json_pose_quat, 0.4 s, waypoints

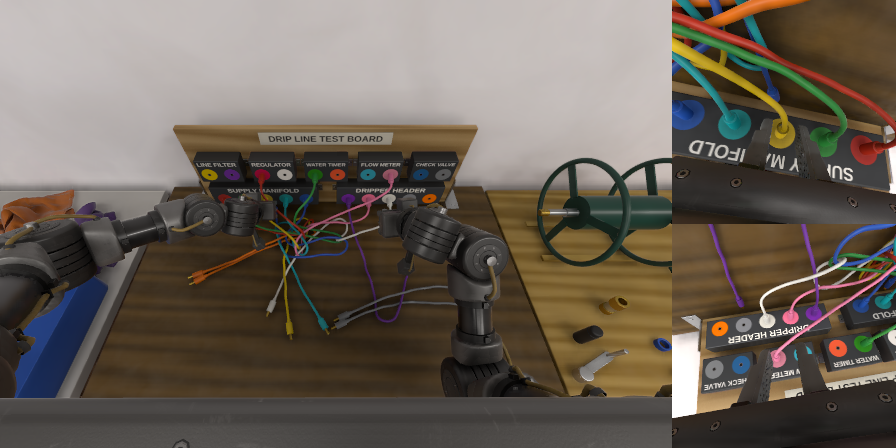R 531 -134 199, 74 9 -67, -12 99 0, 29. L 655 211 73, 72 0 -70, 0 100 0, 28. Base. Head 0 54. Camera 123 0 724, 58 0 -81, 0 -100 0
{"right": {"position": [0.531, -0.134, 0.199], "rotation": [0.404, -0.058, 0.912, 0.023], "gripper": 0.029}, "left": {"position": [0.655, 0.211, 0.073], "rotation": [0.390, 0.001, 0.921, 0.001], "gripper": 0.028}, "base": [0.000, 0.000, 0.000], "head": [-0.001, 0.948]}

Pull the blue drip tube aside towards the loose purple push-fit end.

{"right": {"position": [0.558, -0.052, 0.190], "rotation": [0.379, -0.278, 0.875, 0.118]}, "left": {"position": [0.538, 0.239, 0.126], "rotation": [0.365, 0.164, 0.914, -0.064]}}
